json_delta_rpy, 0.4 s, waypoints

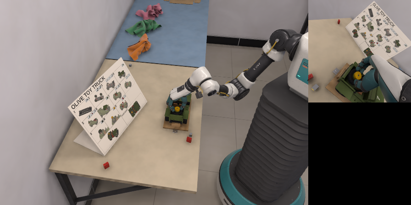R 498 -356 889, -1 0 -100, 81 -59 -1, 26, tips 13 26 124, 24 66 125, 6 66 124, -10 40 62, -21 40 56. Base. Camera 1146 373 1877, -41 -59 -70, -82 58 -1

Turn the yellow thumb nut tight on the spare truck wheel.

{"arm": {"position": {"x": -0.2, "y": 0.3, "z": -0.1}, "rotation": {"roll": 0.2, "pitch": -0.1, "yaw": 24.9}, "grip": 0.26, "thumb": {"thumb_x": 0.0, "thumb_y": 0.2, "thumb_z": 0.0}, "index": {"index_x": 0.0, "index_y": -0.1, "index_z": 0.0}, "middle": {"middle_x": -0.2, "middle_y": -0.6, "middle_z": -0.1}, "ring": {"ring_x": -0.1, "ring_y": 0.1, "ring_z": 0.6}, "little": {"little_x": 1.2, "little_y": 0.0, "little_z": -0.8}}, "base": {"forward": 0.1, "left": 0.0, "turn_left": 0.0}}
